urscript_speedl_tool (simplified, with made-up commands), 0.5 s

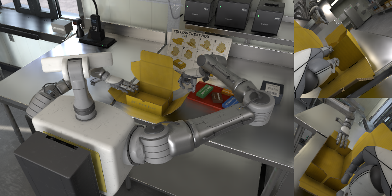R 198 797 1075, -8 99 6, -83 -10 56, 6, tips 17 35 122, 18 67 123, 7 47 80, -11 44 71. L -161 972 1257, 41 90 -11, -83 42 37, 39, tips 30 -105 101, 30 -155 105, 5 -166 110, -18 -157 105. Base. Camera 973, -1 62 78, 100 1 0

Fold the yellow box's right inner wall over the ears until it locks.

right: speedl(in_tool([0.000, 0.000, 0.000, 0.00, 0.00, 0.00]), a=5)
right: rq_move(14)
right: set_thumb([-0.016, -0.087, 0.024])
right: set_index([0.009, 0.084, 0.023])
right: set_middle([-0.002, 0.122, 0.112])
right: set_ring([-0.002, 0.122, 0.122])
left: speedl(in_tool([0.000, 0.000, 0.000, 0.00, 0.00, 0.00]), a=5)
left: rq_move(195)
left: set_thumb([0.000, 0.000, 0.000])
left: set_index([-0.004, 0.000, -0.001])
left: set_middle([0.000, 0.000, 0.000])
left: set_ring([-0.003, -0.001, 0.001])
set_base([0.000, 0.000, 0.000])
